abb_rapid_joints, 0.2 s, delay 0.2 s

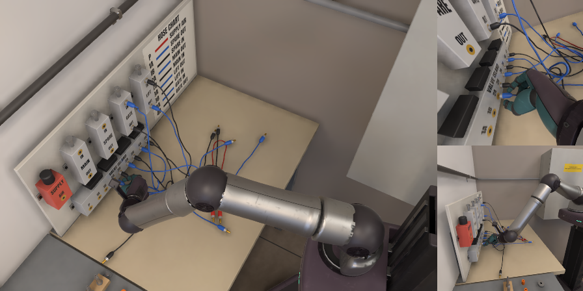R joints -6 75 -5 65 100 -49 22, 746 -129 62, 77 -26 -59, -38 -92 -10, 9, tips 13 30 124, 17 64 126, 7 44 67, -10 41 59, -22 40 53. Torso joints 788. Base. Camera 245 507 1280, 16 -57 -80, -96 -27 0
MoveAbsJ [-5.8,75.2,-4.6,65.2,99.7,-49.0,22.3], vmax, fine, tool0;
g_MoveTo 8.9;
Set_thumb [13.1,30.2,124.0];
Set_index [16.6,64.3,125.8];
Set_middle [6.8,43.8,66.9];
Set_ring [-10.4,41.2,58.8];
Set_little [-22.0,40.2,53.4];
Set_torso [788.5];
Set_base [0.0,0.0,0.0];

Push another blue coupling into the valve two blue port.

MoveAbsJ [-11.8,76.7,-13.1,72.6,88.5,-44.1,52.1], vmax, fine, tool0;
g_MoveTo 7.8;
Set_thumb [14.4,30.6,123.9];
Set_index [15.8,64.2,125.5];
Set_middle [5.8,43.8,72.9];
Set_ring [-10.3,40.2,67.7];
Set_little [-21.4,39.3,57.9];
Set_base [-0.1,-0.1,0.0];
